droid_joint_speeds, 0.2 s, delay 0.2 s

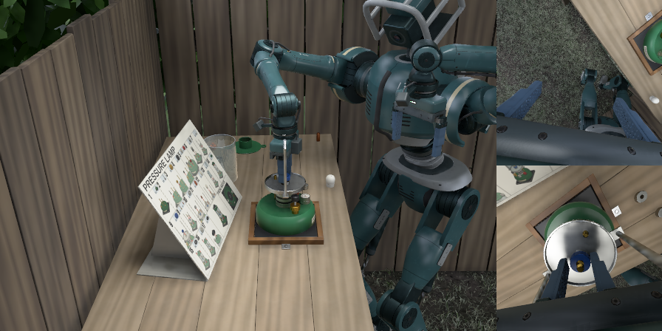R joints 110 18 -108 90 -71 79 124, 467 -39 163, 0 0 -100, -83 -56 0, 34. L joints -8 126 37 119 -46 93 -135, 314 273 332, 0 0 -100, 0 -100 0, 110. Torso joints 349. Base. Camera 1272 1048 881, -48 -75 -45, -83 55 -4

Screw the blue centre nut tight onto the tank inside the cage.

[-0.14, 0.03, 0.18, 0.00, -0.14, 0.13, -1.90, 0.70, 0.00, 0.00, 0.00, 0.00, 0.00, 0.00, 0.00, 0.00, 0.000, 0.000, 0.000, 0.00]
